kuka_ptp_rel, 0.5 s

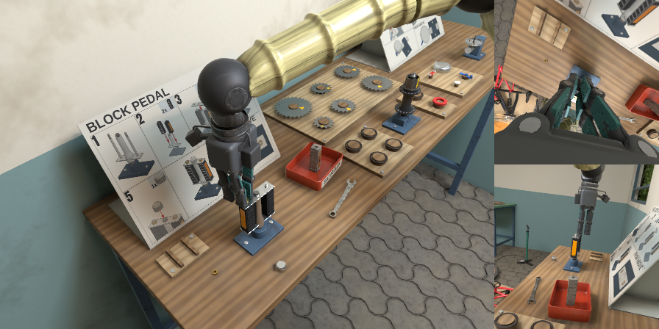R joints 133 33 52 96 125 77 59, 756 -158 148, -1 0 -100, -21 -98 0, 9. Torso joints 484. Camera 525 294 667, 31 -68 -66, -93 -37 -6

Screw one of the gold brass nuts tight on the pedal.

PTP_REL {A1 1.07, A2 -0.24, A3 -1.56, A4 0.32, A5 0.72, A6 -1.06, A7 8.43}
GRIP(5.8)
